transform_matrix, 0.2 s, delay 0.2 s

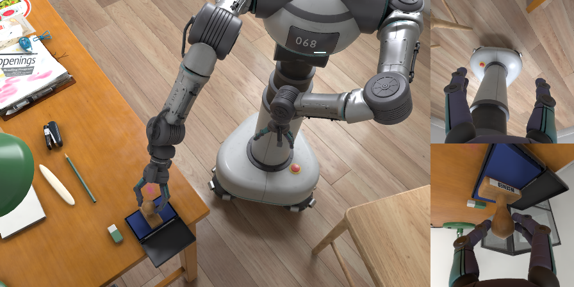R 505 -295 785, 70 -10 -71, 14 99 0, 26, tips 0 -19 96, 8 17 97, -8 19 97. L 224 -31 687, 0 0 -100, 0 -100 0, 83, tips 0 50 96, 8 -49 97, -8 -49 97. Camera 797 -121 1577, -51 -6 -86, -18 98 3
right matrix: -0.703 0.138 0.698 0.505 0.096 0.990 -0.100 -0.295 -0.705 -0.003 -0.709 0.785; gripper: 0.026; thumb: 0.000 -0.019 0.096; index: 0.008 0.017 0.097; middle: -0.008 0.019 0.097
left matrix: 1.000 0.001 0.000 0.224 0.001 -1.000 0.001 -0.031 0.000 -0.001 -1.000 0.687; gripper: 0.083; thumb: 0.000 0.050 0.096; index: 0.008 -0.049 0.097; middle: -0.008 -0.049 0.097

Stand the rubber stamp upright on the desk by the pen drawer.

right gripper: 0.007; thumb: 0.000 -0.003 0.091; index: 0.008 0.006 0.093; middle: -0.008 0.004 0.092
left matrix: 1.000 0.001 0.000 0.223 0.001 -1.000 0.001 -0.031 0.000 -0.001 -1.000 0.687
